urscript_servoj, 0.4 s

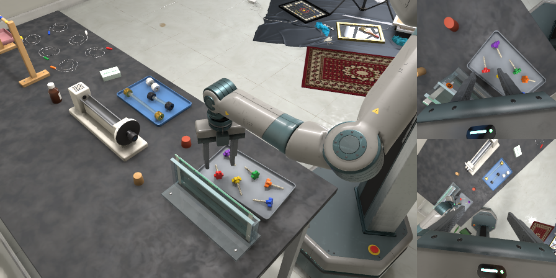R joints 112 2 -94 60 -69 98 -122, 675 49 583, 0 0 -100, 0 -100 0, 128. L joints 38 43 -56 93 56 -85 -34, 571 311 75, 1 -3 -100, -96 -28 0, 65. Torso joints 911. Camera 507 1005 888, 10 -69 -72, -99 -12 -1
servoj([1.9556, 0.0304, -1.6450, 1.0391, -1.2090, 1.7114, -2.1226]) # right
rq_move(0) # right
servoj([0.6678, 0.7493, -0.9731, 1.6210, 0.9688, -1.4786, -0.5957]) # left
rq_move(126) # left
set_torso([0.911])

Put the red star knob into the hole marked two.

servoj([0.6496, 0.7286, -0.9822, 1.5736, 0.9405, -1.4374, -0.6054]) # left
rq_move(187) # left
